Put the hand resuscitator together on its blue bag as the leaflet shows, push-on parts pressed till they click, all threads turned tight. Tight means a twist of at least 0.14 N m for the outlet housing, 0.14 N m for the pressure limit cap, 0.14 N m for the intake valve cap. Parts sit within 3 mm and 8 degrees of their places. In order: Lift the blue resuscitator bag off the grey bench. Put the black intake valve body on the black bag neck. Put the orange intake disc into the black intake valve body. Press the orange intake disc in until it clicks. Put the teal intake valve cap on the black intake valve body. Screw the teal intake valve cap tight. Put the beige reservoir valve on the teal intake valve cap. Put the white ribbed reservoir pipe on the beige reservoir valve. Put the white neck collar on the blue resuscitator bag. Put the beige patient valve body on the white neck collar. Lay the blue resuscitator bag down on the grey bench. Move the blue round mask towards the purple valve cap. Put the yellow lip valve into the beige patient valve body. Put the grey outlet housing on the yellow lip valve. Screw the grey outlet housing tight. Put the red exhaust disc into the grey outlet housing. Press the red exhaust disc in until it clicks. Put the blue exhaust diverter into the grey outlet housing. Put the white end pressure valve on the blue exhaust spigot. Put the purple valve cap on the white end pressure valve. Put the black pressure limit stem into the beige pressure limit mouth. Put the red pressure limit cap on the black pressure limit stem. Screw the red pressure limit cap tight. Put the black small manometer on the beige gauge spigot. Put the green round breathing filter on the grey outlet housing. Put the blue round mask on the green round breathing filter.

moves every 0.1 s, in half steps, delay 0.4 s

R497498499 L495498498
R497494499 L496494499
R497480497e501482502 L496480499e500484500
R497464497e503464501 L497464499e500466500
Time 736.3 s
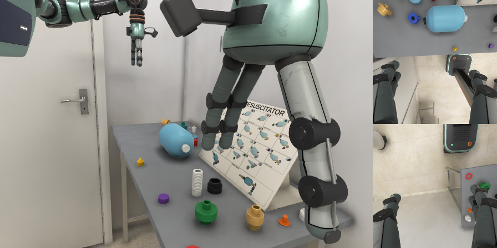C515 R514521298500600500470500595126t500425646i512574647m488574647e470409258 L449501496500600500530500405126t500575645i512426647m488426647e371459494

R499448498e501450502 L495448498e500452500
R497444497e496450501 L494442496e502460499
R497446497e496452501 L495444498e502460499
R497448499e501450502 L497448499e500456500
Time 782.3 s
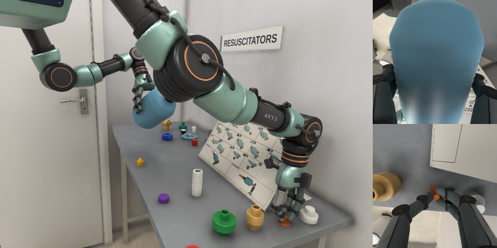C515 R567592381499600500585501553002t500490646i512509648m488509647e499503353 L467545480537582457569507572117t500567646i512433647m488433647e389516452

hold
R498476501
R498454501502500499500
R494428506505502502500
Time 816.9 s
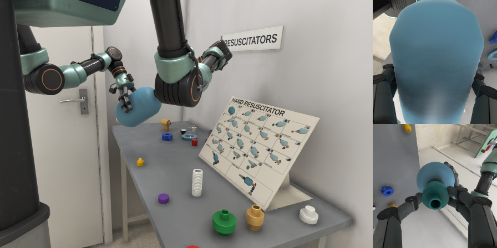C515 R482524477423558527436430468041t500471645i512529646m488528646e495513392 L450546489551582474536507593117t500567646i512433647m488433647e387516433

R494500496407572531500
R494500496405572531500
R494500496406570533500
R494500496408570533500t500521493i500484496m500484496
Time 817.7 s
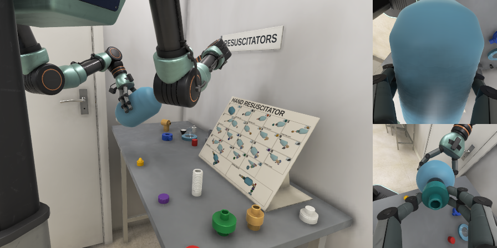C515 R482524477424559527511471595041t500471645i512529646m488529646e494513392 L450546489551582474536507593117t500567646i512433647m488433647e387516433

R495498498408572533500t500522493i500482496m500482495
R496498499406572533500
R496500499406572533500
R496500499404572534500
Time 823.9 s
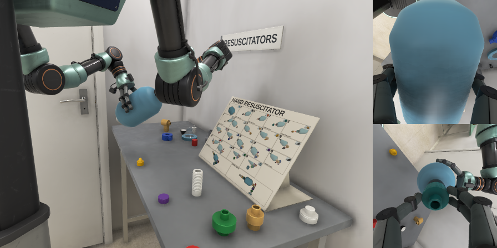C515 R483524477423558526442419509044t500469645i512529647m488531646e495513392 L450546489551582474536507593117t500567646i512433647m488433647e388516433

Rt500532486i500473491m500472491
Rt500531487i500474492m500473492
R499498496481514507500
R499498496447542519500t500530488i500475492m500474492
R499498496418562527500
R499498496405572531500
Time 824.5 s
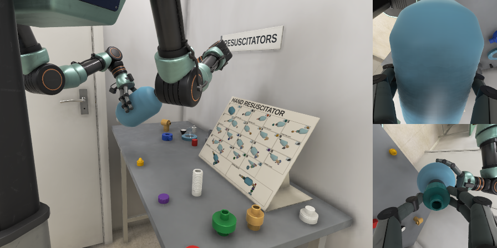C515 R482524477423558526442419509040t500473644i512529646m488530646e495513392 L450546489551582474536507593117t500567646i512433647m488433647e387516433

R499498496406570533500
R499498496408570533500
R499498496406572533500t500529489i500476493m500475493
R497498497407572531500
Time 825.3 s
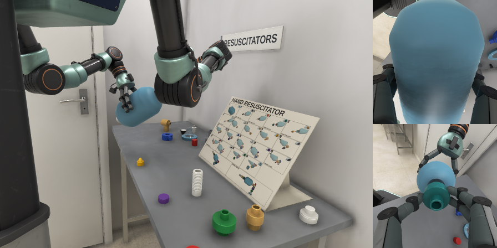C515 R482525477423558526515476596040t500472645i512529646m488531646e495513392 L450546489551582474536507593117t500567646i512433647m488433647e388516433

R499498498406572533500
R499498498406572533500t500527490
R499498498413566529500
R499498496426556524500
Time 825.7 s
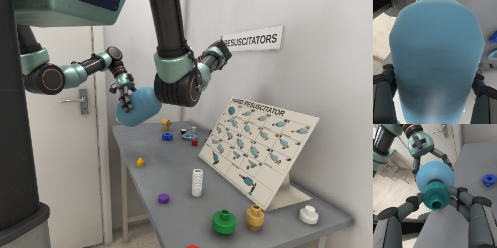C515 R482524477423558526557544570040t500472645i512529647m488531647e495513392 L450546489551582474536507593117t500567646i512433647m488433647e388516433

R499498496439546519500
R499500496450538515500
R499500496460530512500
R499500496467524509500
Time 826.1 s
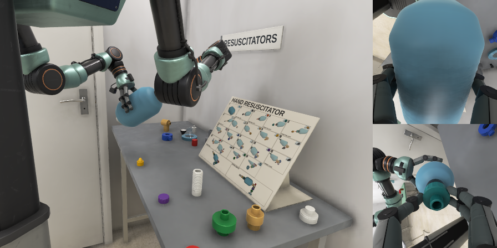C515 R482524477423558526560580499040t500472645i512529647m488531647e495513392 L450546489551582474537506593117t500567646i512433647m488433647e388516433

R499498496469522509500
R499498496471522508500
R499498496477518506500
hold
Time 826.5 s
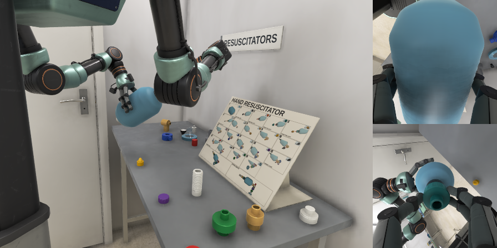C515 R482524477423558526545579459040t500472645i512529647m488531647e495513392 L450546488551582474537507593117t500567646i512433647m488433647e388516433

hold
R499500496498500501500
hold
hold
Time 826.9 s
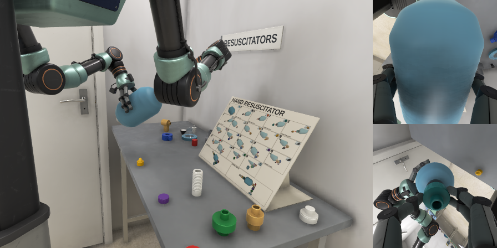C515 R482524477423558527534573440040t500472645i512529647m488531647e495513392 L450546488551582473537507593117t500567646i512433647m488432647e388516433

R499498496501496497500t500514496i500488497m500488497
R499498496503494497500t500501500i500499500m500499500
R499498496503496497500t500499500i500501500m500501500
Rt500498500i500503500m500503500 L499496498
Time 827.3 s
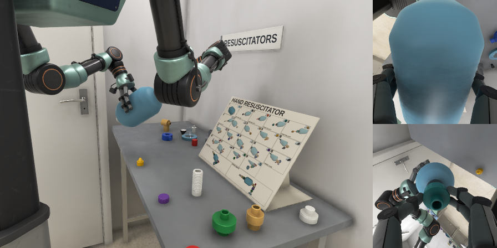C515 R482524477423558527533573440040t500472645i512529647m488531647e495513392 L450546488551582473537507593117t500567646i512433647m488432647e388516434

Rt500497500i500504500m500504500
R501496496t500492500i500507500m500507500
R504492494t500491500m500505500
R511488494t500494501
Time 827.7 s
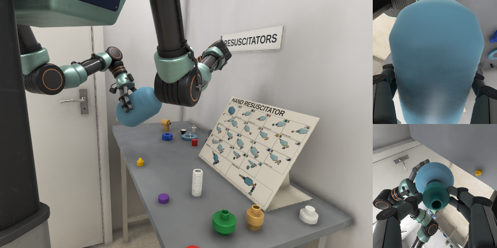C515 R482524477423558526536573442045t500470645i512531647m488532647e495513393 L450546489551582474537507593117t500567646i512433647m488433647e388516433

R520482491
R528478488
R530474487
R528476488
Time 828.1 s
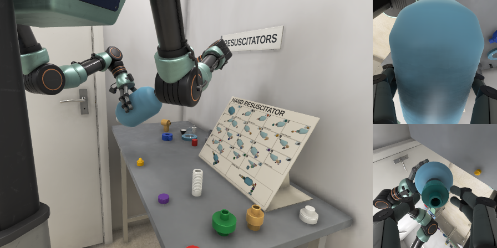C515 R483524477423558526536573442058t500462645i512537647m488538647e495513392 L450546489551582474536507593117t500567646i512433647m488433647e388516433

R518484490
hold
hold
hold
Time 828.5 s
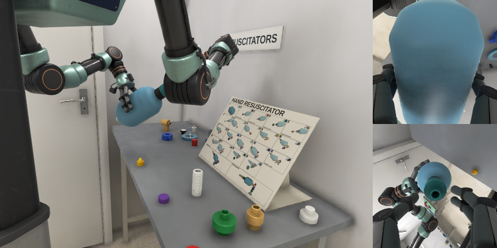C515 R488520475423559526536573442060t500461646i512538647m488538647e500512392 L450546489551582474536507593117t500567646i512433647m488433647e388516433

hold
R526510501506512494500
R559524505512524487500
R592532502518534479500
R614534498522538471500
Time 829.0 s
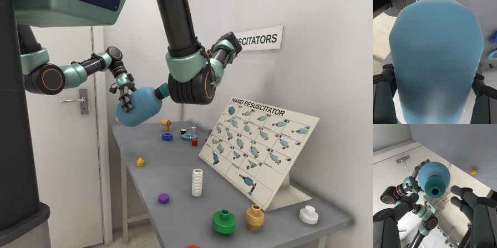C515 R490518474423559526536573442060t500461646i512538647m488538647e503512391 L450546489551582474536507593117t500567646i512433647m488433647e388516433

R624526492524538466500
R627516487527536461500
R620504481528530458500
R609502472525524457500
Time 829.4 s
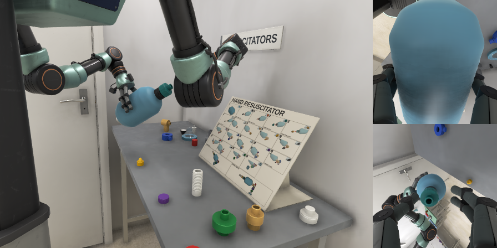C515 R500523476433562541534574442060t500461646i512538647m488538647e508513384 L450546489551582474536507593117t500567646i512433647m488433647e388516433

R585516457515516463500
R561538438502510470500
R538560421489502476500
R521574410480498479500
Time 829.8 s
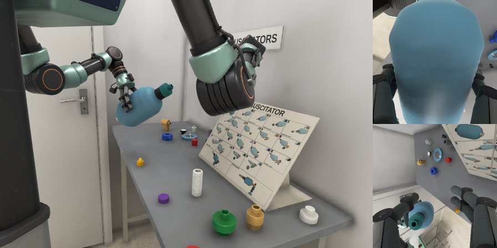C515 R527527475463566565540575447060t500461646i512538647m488538647e520511365 L451546488551582474536507593117t500567646i512433647m488433647e388516433

R514582402472496482500
R511578399471494485500
R509576393471490485500
R505572388471488485500
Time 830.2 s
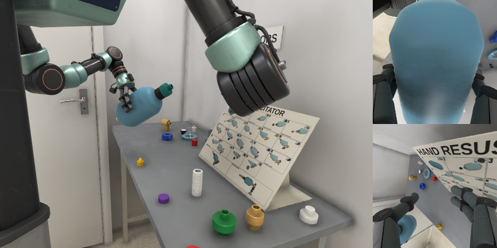C515 R542534464483570570552566447060t500461646i512538647m488538647e527506348 L451546488551582474536507593117t500567646i512433647m488433647e388516433

R503564387472488487500
R502558385472486487500
R501554381470484487500
R500548379470482487500
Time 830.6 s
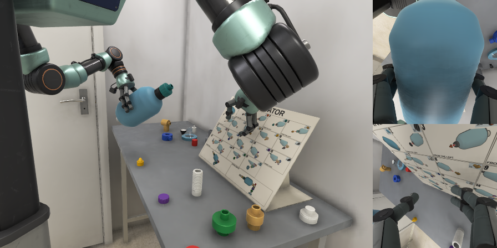C515 R545551443489583554562549438060t500461646i512538647m488538647e529500334 L451546489551582474536507593117t500567646i512433647m488433647e388516433

R497544378468480488500
R494538375468478488500
R493532373469476490500
R492526376469474492500
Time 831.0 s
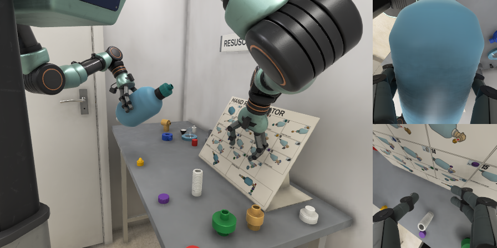C515 R546564419493593536572530437060t500461646i512538647m488538647e532490323 L451546488551582474536507593117t500567646i512433647m488433647e388516433

R492518399475478494500
R492510431482484496500
R494502464489490500500
R495498487
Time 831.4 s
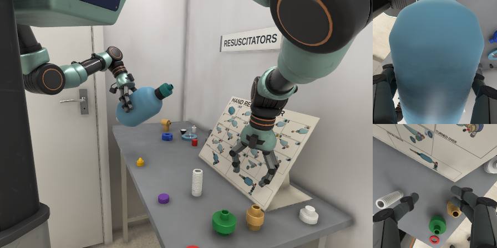C515 R546573393498599515583510445060t500461646i512538647m488538647e536478315 L451546488551582474536507593117t500567646i512433647m488433647e388516433

hold
R497498499
hold
hold
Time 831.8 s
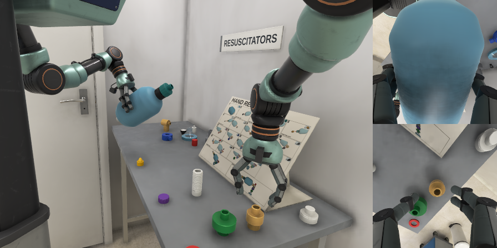C515 R545576377500600501589501455060t500461646i512538647m488538647e539471313 L451546488551582474536507593117t500567646i512433647m488433647e388516434

hold
hold
R496498501
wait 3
R499508492499502498500
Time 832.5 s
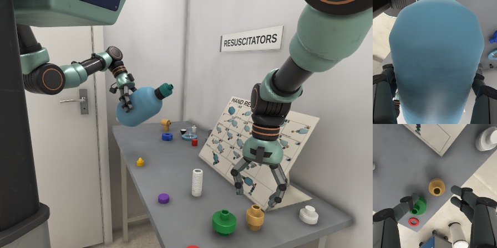C515 R545576377499600500589501455060t500461646i512538647m488538647e539471313 L451546488551582474536507593117t500567646i512433647m488433647e388516433

R502522489
R503532490499502498500
R501536496
R497538499
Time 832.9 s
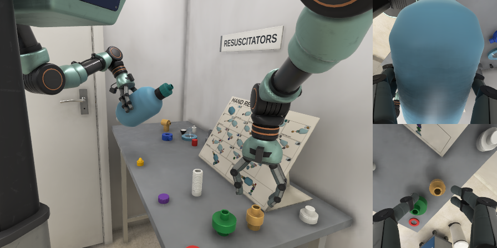C515 R545576378499600500589501455060t500461646i512538647m488538647e538472313 L451546488551582474536507593117t500567646i512433647m488433647e388516433

R497538499
R498530501
R497522499
hold
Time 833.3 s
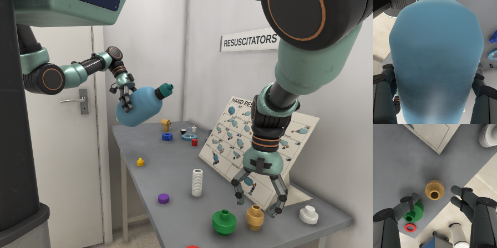C515 R546583376500600500589500454060t500461646i512538647m488538647e531480311 L451546488551582474536507593117t500567646i512433647m488433647e388516433

hold
hold
R497498499
Rt500504500i500496500m500496500
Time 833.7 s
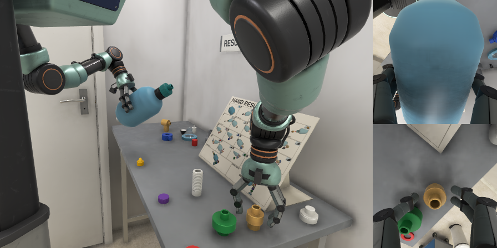C515 R546589376500600500589500454060t500461646i512538647m488538647e524488312 L451546489551582474536507593117t500567646i512433647m488433647e388516434

Rt500512500i500488500m500488500
Rt500512500i500488500m500488500
Rt500502499i500498499m500499499
Rt500513497i500490498m500490498
Rt500504500i500496500m500496500
Rt500512497i500490498m500491498
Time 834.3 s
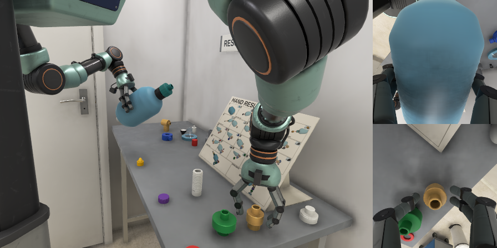C515 R546589376500600500589500454052t500465646i512534647m488534647e524489312 L451546488551582474536507593117t500567646i512433647m488433647e388516434

Rt500526489i500479493m500480494
Rt500538479i500470487m500472488
Rt500533483i500473489m500475490
Rt500533484i500472489m500474490
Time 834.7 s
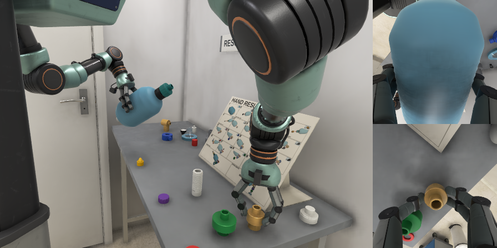C515 R546589376500600500589500454036t500474645i512527646m488526646e524489312 L451546488551582474536507593117t500567646i512433647m488433647e388516434

Rt500531485
Rm500474491
R497494499t500531486i500473490m500475491
R502474499
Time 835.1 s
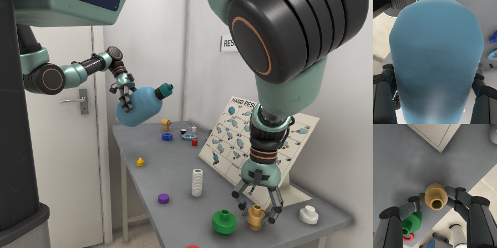C515 R546589376500600500589500454032t500476644i512526646m488525646e524489312 L451546488551582474536507593117t500567646i512433647m488433647e388516434

R504450501502502499500
R500430513503508501500
R489426534505514507500t500530486
R476440566507522514500
R468454596510530522500
R458462615513530530500t500530487
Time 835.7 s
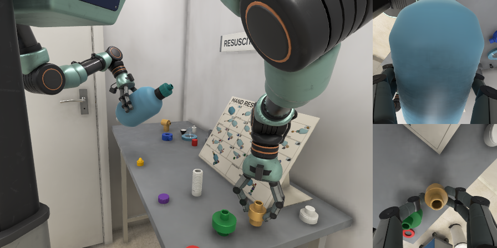C515 R547585376500600500589500454032t500476644i512526646m488525646e528483311 L451546488551582474536507593117t500567646i512433647m488433647e388516434

R450460622516524533500
R445456621516516533500
R442450618516510533500m500476491
R442442612517504530500
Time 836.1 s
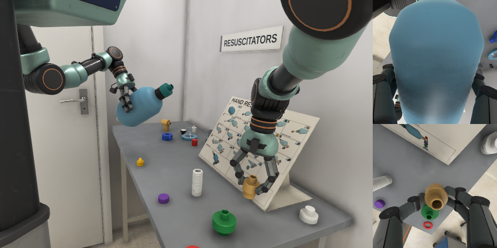C515 R543573389492600505580510441032t500476644i512526646m488525646e536479315 L451546488551582474536507593117t500567646i512433647m488433647e388516434

R440434608517500530500
R440428602518496528500
R439422598518492528500
R439416591518488526500
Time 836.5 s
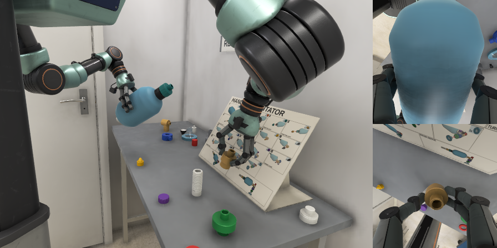C515 R532564414471594518567533434032t500476644i512526646m488525646e528497328 L451546488551582474536507593117t500567646i512433647m488433647e388516433

R438408588518484526500
R437402581519482525500
R439400574519480523500
R439396566520478521500
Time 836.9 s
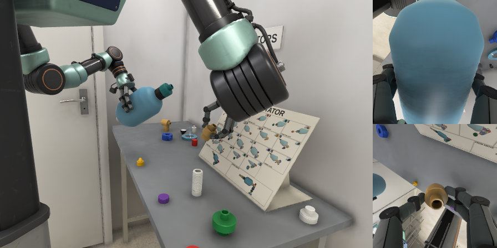C515 R519550436452583527560554440032t500476644i512526646m488525646e522508344 L451546489551582474536507593117t500567646i512433647m488433647e388516433

R438392558521474518500
R451412541515478514500
R467436526512484509500
R482466510506492504500
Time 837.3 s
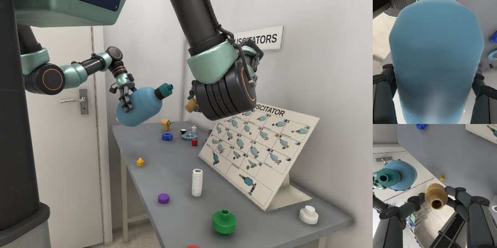C515 R507530453435570530555570455032t500476644i512526646m488525646e517513364 L451546489551582474536507593117t500567646i512433647m488433647e388516433

hold
hold
Rt500529487i500474490
hold
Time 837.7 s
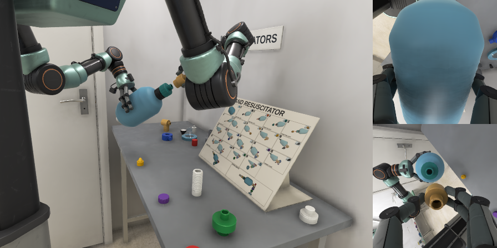C515 R496512463424560526553580472032t500476644i512526646m488525646e513512381 L450546489551582474536507593117t500567646i512433647m488433647e388516433

hold
R498504513
R500510530501502502500
R498514541
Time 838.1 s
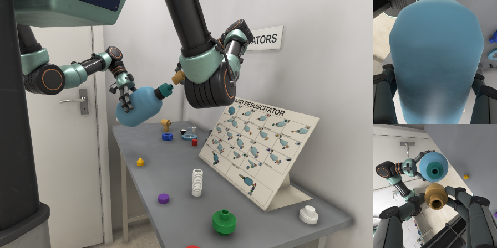C515 R496511463423559526553581474032t500476644i512526646m488525646e513512382 L450546488551582474536507593117t500567646i512433647m488433647e388516433

R495518540
R492514531502500499500
R491508518
hold
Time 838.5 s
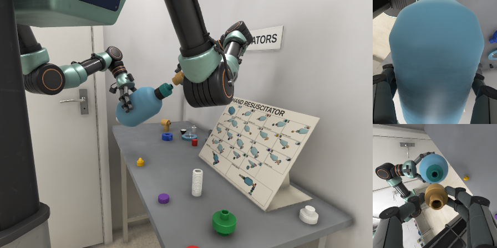C515 R496512466423558526552581473032t500476644i512526646m488525646e512512384 L450546488551582474536507593117t500567646i512433647m488433647e388516433

R497500499
hold
hold
hold
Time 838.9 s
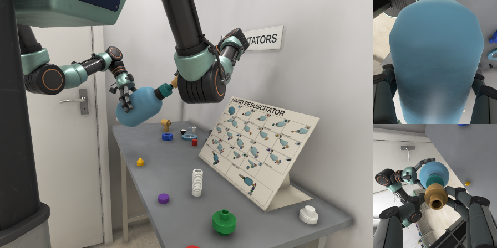C515 R495515473423558527552581474032t500476644i512526646m488525646e508511390 L450546489551582474536507593117t500567646i512433647m488433647e388516433

hold
Rt500536481i500467486m500469487
R497500497t500538480i500466485m500468487
R494502496t500538479m500468486
R491502499i500465484
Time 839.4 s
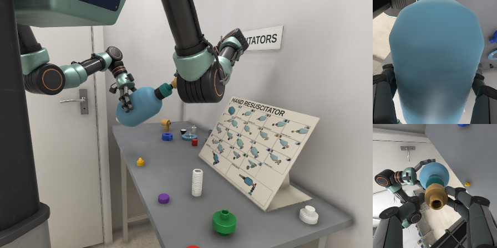C515 R495515473423558527552581474032t500476644i512526646m488525646e508511390 L450546489551582474536507593117t500567646i512433647m488433647e388516433

R489502500
R488504502
R488504502
R490504501
R491504499
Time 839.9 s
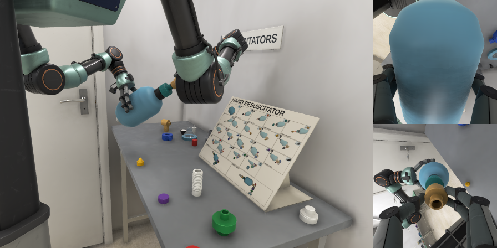C515 R494516473423558527552581474032t500476644i512525646m488525646e507511390 L450546489551582474536507593117t500567646i512433647m488433647e388516433

R489506500
R487506500
R486506503
R484506503
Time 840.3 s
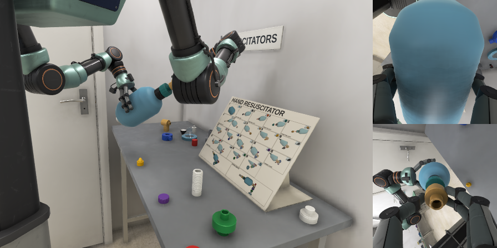C515 R492517474423558527552581474032t500476644i512525646m488525646e505512390 L450546489551582474536507593117t500567646i512433647m488433647e388516433

R484506503
R485508501
R484508502
R482508502
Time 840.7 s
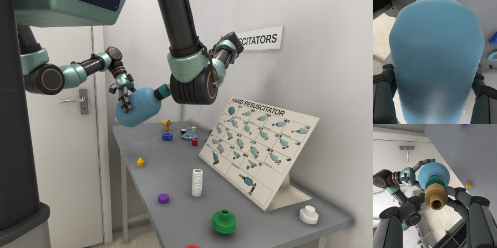C515 R491518474423558527552581474032t500476644i512525646m488525646e504512390 L450546489551582474536507593117t500567646i512433647m488433647e387517433

R480510503
R480512503
R478512504t500539478i500467486m500468487
R476512504
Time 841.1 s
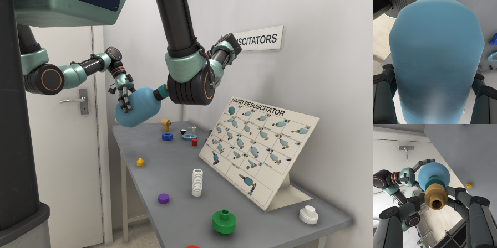C515 R489519475423558527552581474032t500476644i512525646m488525646e502512391 L449547489550582474536507593117t500567646i512433647m488433647e387517433

R474514505
R476514504
hold
hold
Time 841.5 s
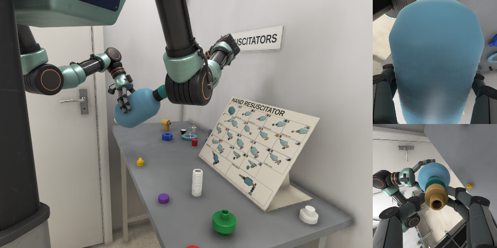C515 R488520475424559527553581474032t500477644i512526646m488525645e501512391 L448547489550583474535508593117t500567646i512433647m488433647e386517433

R500496494
R515484488
R518484490
R512488492
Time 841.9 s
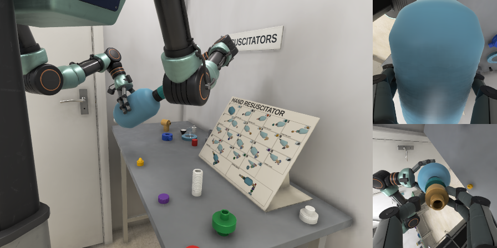C515 R487521476424559527553581474032t500477643i512526646m488525645e500513391 L448547489550583474535508593117t500567646i512433647m488433647e386517434

R507492495
R503494497
hold
hold
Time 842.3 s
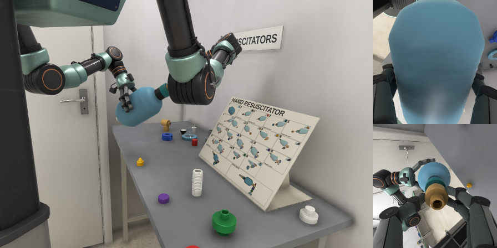C515 R490519474423558527552581474032t500477643i512526646m488525646e503512391 L451546488551582474536507593117t500567646i512433647m488433647e388516433

hold
R499498498t500530486i500474491m500475491
R497500499t500511497i500491498m500491498
R496500499t500499500i500501500m500501500
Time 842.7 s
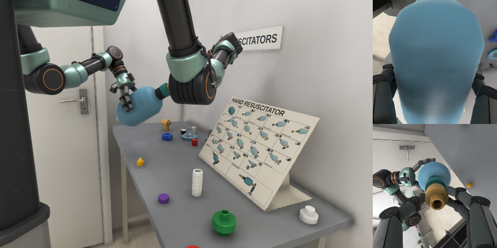C515 R490519474423558527552581474032t500477643i512526646m488525646e503512391 L451545489551582474536507593117t500567646i512433647m488433647e388516433

Rt500498500i500502500m500502500
R499498496t500497500i500503500m500503500
R501496496t500497500i500503500m500503500
R506494494t500491501i500507500m500508500
R513490493m500506500
